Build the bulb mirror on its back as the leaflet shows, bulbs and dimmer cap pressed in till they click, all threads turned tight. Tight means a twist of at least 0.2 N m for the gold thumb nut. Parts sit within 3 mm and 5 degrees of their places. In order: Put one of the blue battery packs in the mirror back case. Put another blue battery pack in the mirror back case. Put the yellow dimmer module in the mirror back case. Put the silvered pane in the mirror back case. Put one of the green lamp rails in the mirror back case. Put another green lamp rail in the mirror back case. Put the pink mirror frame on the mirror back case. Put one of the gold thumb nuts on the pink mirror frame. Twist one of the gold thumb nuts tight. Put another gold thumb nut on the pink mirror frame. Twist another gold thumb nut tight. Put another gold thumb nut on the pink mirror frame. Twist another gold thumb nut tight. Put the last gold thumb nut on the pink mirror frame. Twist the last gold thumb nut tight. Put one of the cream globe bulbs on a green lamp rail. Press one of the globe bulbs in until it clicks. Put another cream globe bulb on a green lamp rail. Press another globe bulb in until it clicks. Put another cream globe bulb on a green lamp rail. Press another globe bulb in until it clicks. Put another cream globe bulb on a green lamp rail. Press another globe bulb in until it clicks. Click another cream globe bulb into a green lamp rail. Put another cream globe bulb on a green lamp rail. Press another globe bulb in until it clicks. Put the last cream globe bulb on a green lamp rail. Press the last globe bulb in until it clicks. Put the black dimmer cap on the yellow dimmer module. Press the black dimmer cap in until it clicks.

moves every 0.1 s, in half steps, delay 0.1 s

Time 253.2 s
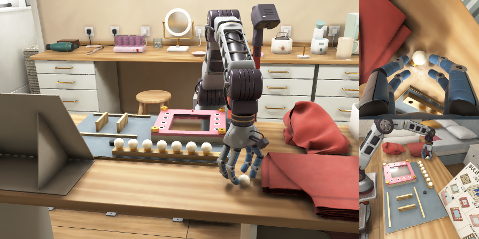C522 R538626452500600500415500448041t518472647i518528647m482528646r482472646e536538544

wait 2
R500502500t500504500i500496500m500497500r500503500
Rt500508500i500493500m500494500r500506500
Rt500511500i500490500m500490500r500510500
Rt500506500i500495500m500490500r500510500
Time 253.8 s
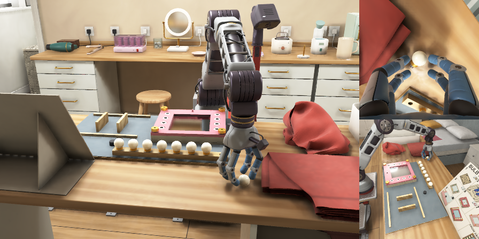C522 R538626452500600500415500448034t518475647i518526647m482526646r482474646e536538543

Ri500498500m500496500r500504500
Rt500502499m500499500r500501500
Rt500509497i500489496m500493497r500507497
Rt500515494i500479492m500483493r500517493
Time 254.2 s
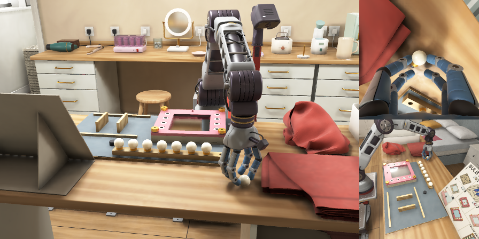C522 R538626452500600500415500448027t518480647i518523647m482518646r482482646e536538543

Rt500519492i500473489m500477490r500523490
R497498500m500483492r500517492
R494484501t500519492i500473489m500490495r500510495
R489474502t500518493m500491496r500509496
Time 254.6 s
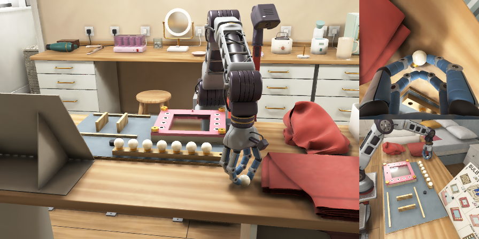C522 R538626452500600500415500448023t518482646i518521646m482506641r482494641e536538544

R475484504i500474490
R465504504
R475516504t500517493i500475490m500492496r500508496
R492518501i500476491m500492497r500508497
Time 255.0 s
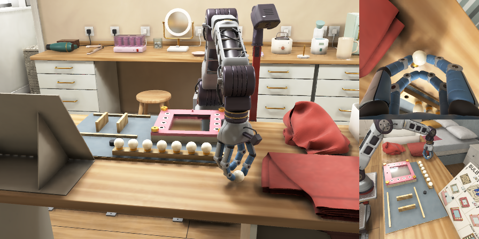C522 R533624453500600500415500448023t518482647i518521646m482506642r482494642e533537545

R498514499t500516494i500477491m500493497r500507497
R500508500m500494497r500506497
Rt500515495i500478492m500494498
Ri500479492m500495498r500505498
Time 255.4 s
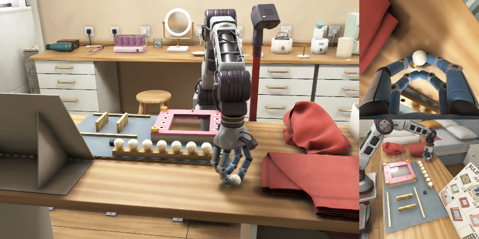C522 R532627453500600500415500448023t518482647i518521646m482506642r482494642e533537544

hold
Rt501513495i500481493m500496498r500503499
Rt500510496i500486495m500498499r500502499
R500500500t500503499i500495499m500499500r500501500
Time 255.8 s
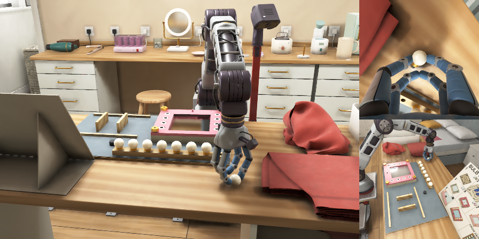C522 R532626453500600500415500448023t518482647i518521646m482506642r482494642e533537544

R500498500t499500500i500500501m500501500r500500499
Rt500499500i500501500r500499500
Rt500499500m500501500
Rt500499500i500500499m500501500r500499500
